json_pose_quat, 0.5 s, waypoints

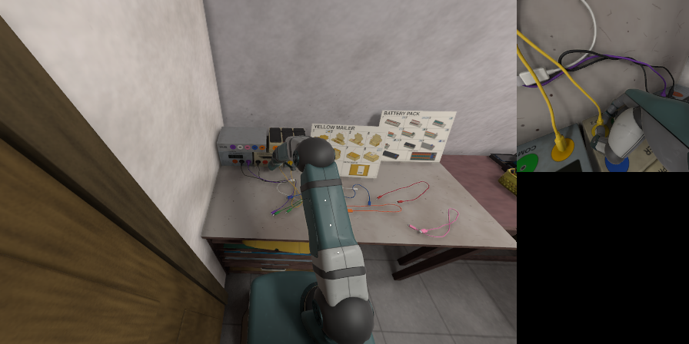R 755 80 39, 74 -43 -51, -4 73 -68, 0, tips 19 36 106, 19 57 108, 6 45 63. Base. Camera 18 176 757, 68 3 -74, 4 -100 0
{"arm": {"position": [0.755, 0.080, 0.039], "rotation": [0.373, -0.167, 0.853, -0.326], "gripper": 0.000, "thumb": [0.019, 0.036, 0.106], "index": [0.019, 0.057, 0.108], "middle": [0.006, 0.045, 0.063]}, "base": [0.000, 0.000, 0.000]}

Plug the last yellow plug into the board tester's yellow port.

{"arm": {"position": [0.729, 0.085, 0.050], "rotation": [0.361, -0.110, 0.872, -0.312], "gripper": 0.009, "thumb": [0.018, 0.027, 0.106], "index": [0.018, 0.067, 0.108], "middle": [0.006, 0.044, 0.065]}, "base": [0.000, 0.000, -0.001]}
